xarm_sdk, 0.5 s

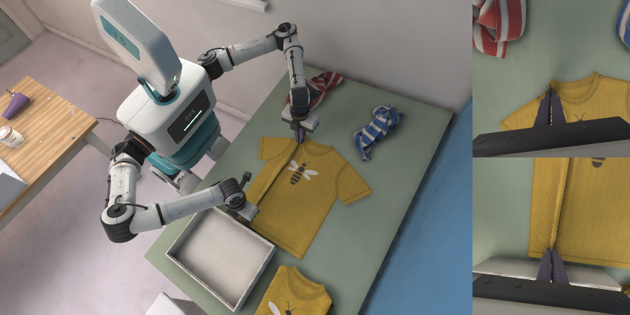R 453 -159 15, 1 0 -100, 100 -1 1, 4. L 456 230 14, 1 0 -100, 100 -1 1, 4. Base. Camera 770 -321 1004, -43 30 -85, 80 57 -20
right.set_servo_cartesian([453.0, -158.9, 14.7, 179.5, -0.2, 89.4])
right.set_gripper_position(26)
left.set_servo_cartesian([455.9, 229.7, 14.5, 179.6, 0.1, 89.5])
left.set_gripper_position(23)
base.move(0.0, 0.0, 0.0)

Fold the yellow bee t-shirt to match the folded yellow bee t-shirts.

right.set_servo_cartesian([452.6, -159.6, 51.9, 179.8, -0.1, 89.4])
right.set_gripper_position(35)
left.set_servo_cartesian([455.3, 229.8, 52.6, 179.9, -0.1, 89.6])
left.set_gripper_position(16)
base.move(-0.2, -0.1, 0.0)
